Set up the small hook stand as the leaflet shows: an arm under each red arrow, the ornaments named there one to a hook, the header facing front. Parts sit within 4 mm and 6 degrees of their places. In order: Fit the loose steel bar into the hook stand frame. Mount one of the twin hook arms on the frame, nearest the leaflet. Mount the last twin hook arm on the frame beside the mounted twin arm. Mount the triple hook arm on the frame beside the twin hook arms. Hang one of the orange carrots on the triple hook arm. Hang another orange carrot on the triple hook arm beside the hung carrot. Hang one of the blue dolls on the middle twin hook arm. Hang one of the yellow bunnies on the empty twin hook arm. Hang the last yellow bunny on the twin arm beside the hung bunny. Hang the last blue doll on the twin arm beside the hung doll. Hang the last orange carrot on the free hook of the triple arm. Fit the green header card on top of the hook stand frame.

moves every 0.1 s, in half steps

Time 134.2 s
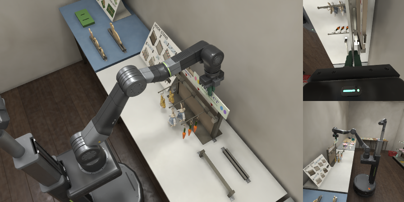C556 R560760432509598483587500549004e468704410

R465500603
R467502603
R477502600502500500500
R489502595
R499504572
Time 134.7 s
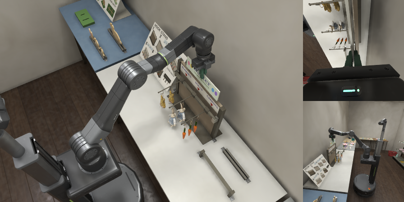C556 R555761460509598484587500549004e468712424

R503504548
R504500522
R501498508
R500498502
hold
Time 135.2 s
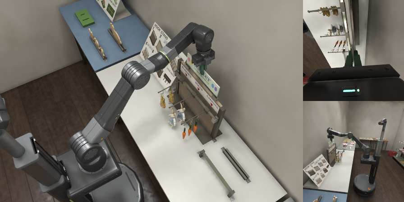C556 R556762465509598484587500549004e471719429

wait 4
R498498496
R498498494
hold
hold
hold
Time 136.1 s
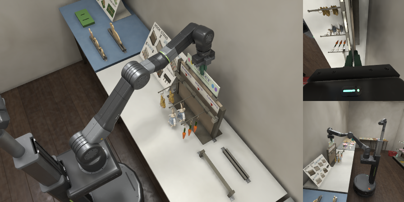C556 R556762464509598484587500549004e471719429

R498510500
R496520500
R496524500
R498520498
R498518498
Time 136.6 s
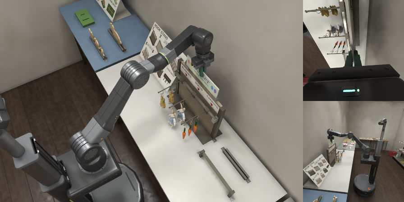C556 R556767465509598484587500549004e470718429

R498516498
R498512498
hold
R498500498
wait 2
R498500498500502500526
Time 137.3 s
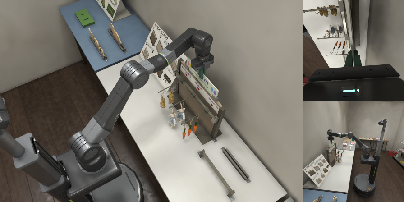C556 R556769465509598484587500549004e470717429

hold
hold
hold
hold
hold
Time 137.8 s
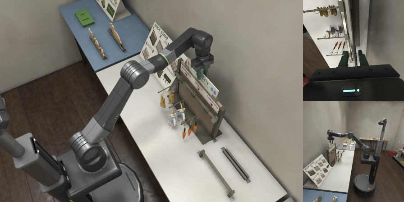C556 R556770465509598484588500548030e470718429

R496482500
R494456504
R482440499502498498500
R459444487505500492500
R440456474511500483500
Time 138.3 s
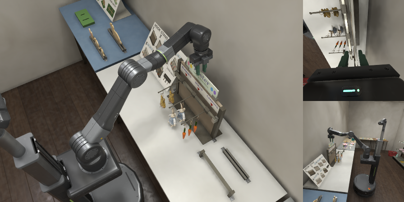C556 R552760465512598485588497548030e465711426

R427472463513500479500
R423486459512500477500
R423490459513500479500
R431492461511500481500
R448494470507500485500
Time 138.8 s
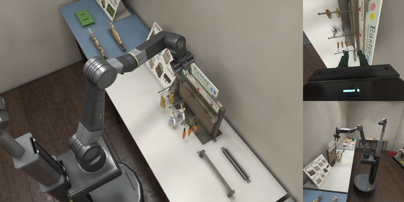C556 R532755455531595497585474547030e438686406

R465496480505500492500
R483498489502500496500
hold
hold
hold
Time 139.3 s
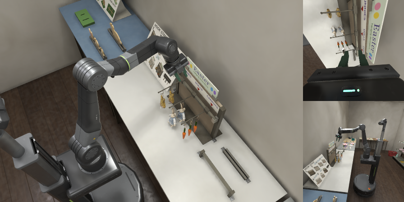C556 R528755452536593499583469546030e432683402

hold
R498498498
hold
hold
hold
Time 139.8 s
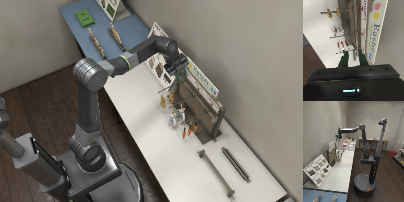C556 R528755452535594498583469546030e432683402

hold
hold
hold
hold
hold
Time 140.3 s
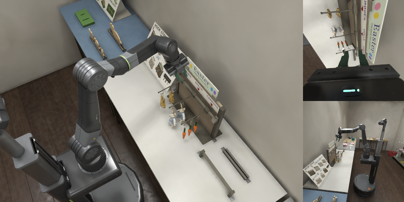C556 R528755452535594498583469546030e432683402

done
